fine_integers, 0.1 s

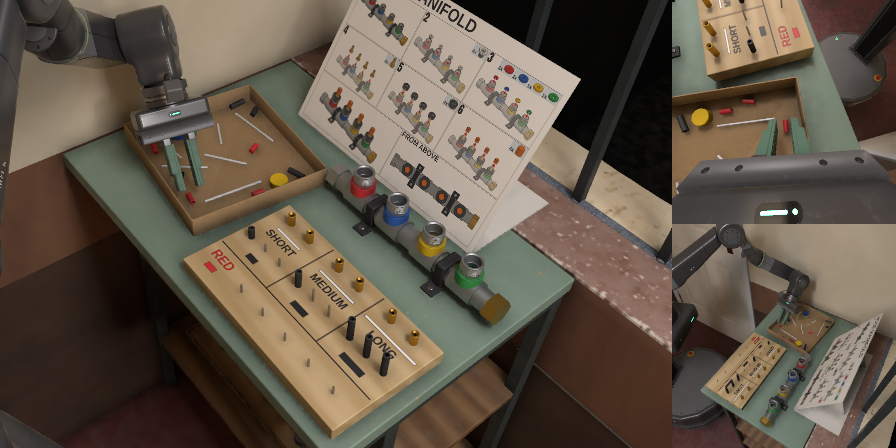R 616 123 40, -30 -46 -84, -84 54 0, 19. Base. Camera -67 -443 855, 63 29 -72, 47 -88 7
61634,12313,4046,12464,-22939,3657,1877,0,0,0

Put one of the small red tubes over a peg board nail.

61491,12273,2674,12391,-22977,3616,1877,4,-11,-3
